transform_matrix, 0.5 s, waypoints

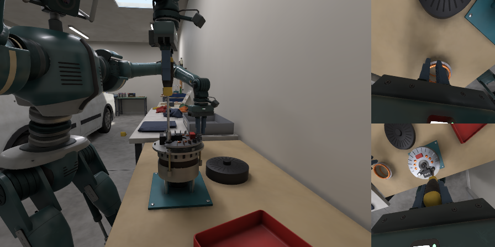R 419 -37 358, -1 1 -100, 20 -98 -1, 29. L 463 285 131, 0 0 -100, -78 -63 0, 15. Base. Camera 588 -521 327, -23 95 -19, 97 24 0
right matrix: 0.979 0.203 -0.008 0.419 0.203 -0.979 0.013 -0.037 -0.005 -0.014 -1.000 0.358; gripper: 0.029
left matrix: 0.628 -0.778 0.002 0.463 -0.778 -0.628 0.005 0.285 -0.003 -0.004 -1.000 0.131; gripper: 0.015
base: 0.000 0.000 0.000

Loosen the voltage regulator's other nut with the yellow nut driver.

right matrix: 0.170 0.985 -0.016 0.420 0.985 -0.170 0.003 -0.037 0.000 -0.016 -1.000 0.353; gripper: 0.000
left matrix: 0.628 -0.778 0.001 0.464 -0.778 -0.628 0.005 0.285 -0.003 -0.004 -1.000 0.131
base: -0.001 0.000 0.000
